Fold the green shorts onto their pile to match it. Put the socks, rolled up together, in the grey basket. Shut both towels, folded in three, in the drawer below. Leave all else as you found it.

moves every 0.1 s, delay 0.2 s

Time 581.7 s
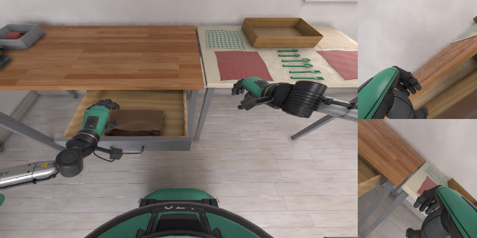C557 R554590333495597525483474595044t515518625i521576626m504576626r487577622l472578609e627534245 L440602322503577564495564423037t515479624i521428625m504427626r487427621l472425610e372538236 E500549

hold
hold
L500501496501500500500
L501501490503500500500
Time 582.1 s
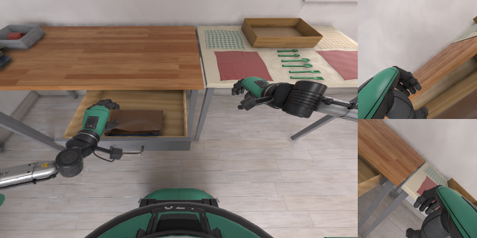C557 R554590333495597525483474595044t515518625i521576626m504576626r487577622l472578609e627534245 L440602322503577564495564423037t515479624i521428625m504427626r487427621l472425610e372538236 E500549

L501503484505499500500
L500505480506498500500
L501506476508499499500
L501508473509499499500
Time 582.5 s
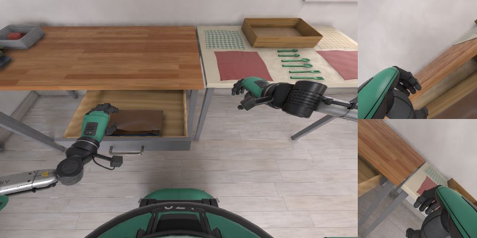C557 R554590334495597525483474595044t515518625i521576626m504576626r487577622l472578609e627534245 L440603316502573569497569427037t515479624i521428625m504427626r487427621l472425610e372539236 E500549

L501509473509498500500
L502510473509498500500
L502511472508499500500
L502512472507500500500
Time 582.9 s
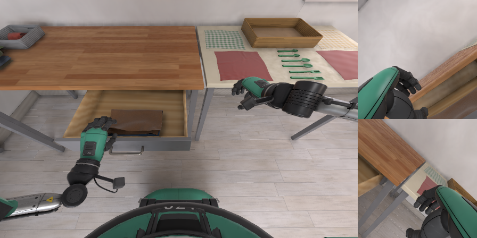C557 R554590334495597525483474595044t515518625i521576626m504576626r487577622l472578609e627534245 L441606305501563578499578437037t515479624i521428625m504427626r487427621l472425610e373544236 E500549

L501513472506500500500
L501514472505499500500
L501515475505499500500
L501517480505500500500
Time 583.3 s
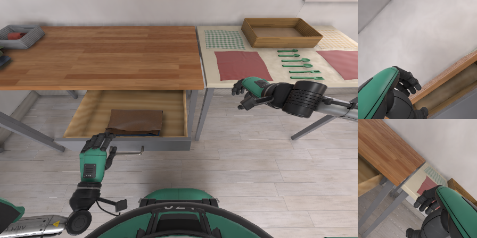C557 R554590334495597525483474595044t515518625i521576626m504576626r487577622l472578609e627534245 L441611293500555583500583445037t515479624i521428625m504427626r487427621l472425610e375551236 E500549

L501519485504500500500
L501520490e509519506
L501522492501500500500
L501525494
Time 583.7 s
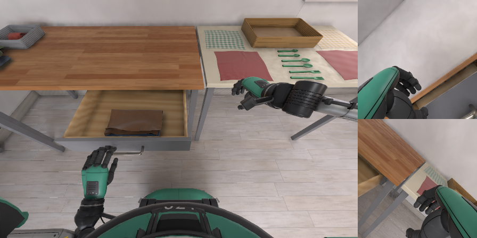C557 R554590333495597525483474595044t515518625i521576626m504576626r487577622l472578609e627534245 L441618286500550586500586450037t515479624i521428625m504427626r487427621l472425610e378560237 E500549

L501525496
L501523497
L501518498
L500513499
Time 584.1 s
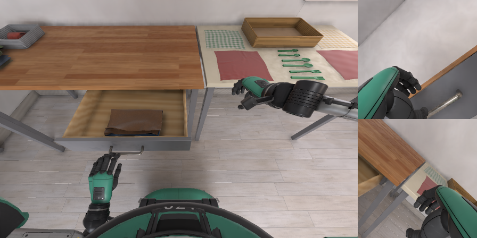C557 R554590333495597525483474595044t515518625i521576626m504576626r487577622l472578609e627534245 L442629284500549587500587451037t515479624i521428625m504427626r487427621l472425610e383567238 E500549

hold
hold
L500500500
hold
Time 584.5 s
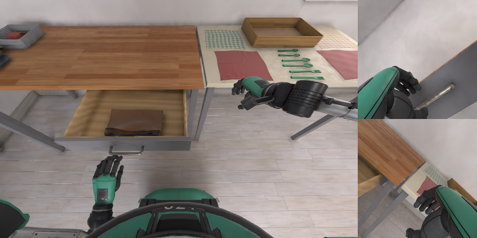C557 R554590333495597525483474595044t515518625i521576626m504576626r487577622l472578609e627534245 L442632284500550587500587450037t515479624i521428625m504427626r487427621l472425610e384569238 E500549

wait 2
L500500502
L500501503
L501502505
L501503506m500501499r500501500l500501500
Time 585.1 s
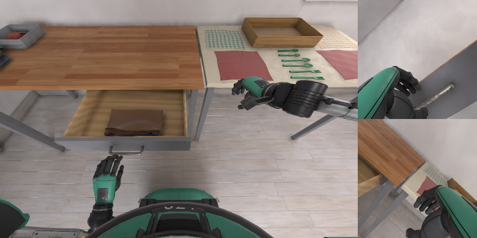C557 R554590333495597525483474595044t515518625i521576626m504576626r487577622l472578609e627534245 L442632284500550587500587450037t515479624i521428625m504427626r487427621l472425610e384569238 E500549

L501503507t500496500i500502500m500502499
L501503508t500499500i500501500m500501499
L501504509t500497500i500502500m500501500
L501504508t500501500i501500500m500499500
